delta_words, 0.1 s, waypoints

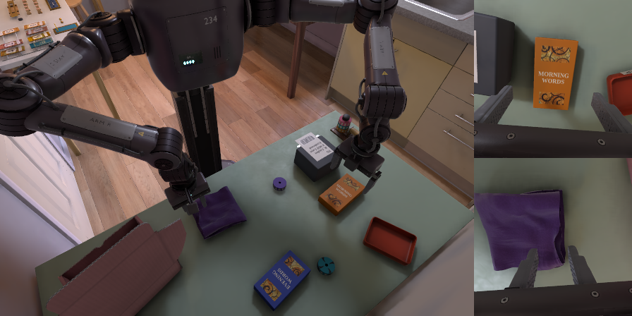R -144 736 418, 9 100 4, -88 10 -47, 40. L 320 694 489, 0 100 0, 63 0 -78, 107. Base. Camera 805, -2 77 63, 100 3 0

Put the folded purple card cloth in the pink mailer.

R right 2 up 3 tipnear 1 tipleft 2 L right 0 B501500500
